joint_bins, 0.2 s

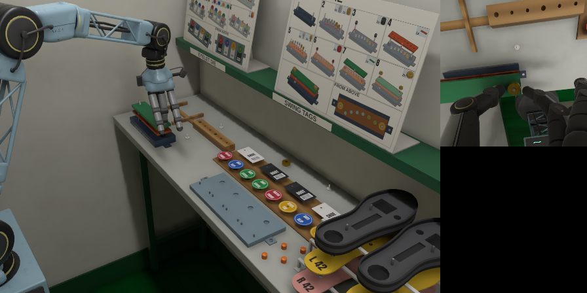R joints -22 21 -4 89 1 70 121, 691 212 104, 0 -1 -100, -23 -97 0, 35, tips 0 -30 176, 30 119 162, 0 28 178, -30 122 160. Torso joints 258. Base. Camera 68 -1015 783, 50 70 -51, 81 -58 -1

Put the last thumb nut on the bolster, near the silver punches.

128 128 128 127 128 129 128 59 128 128 128 128 129 127 128 128 128 128 129 127 128 128 128 128
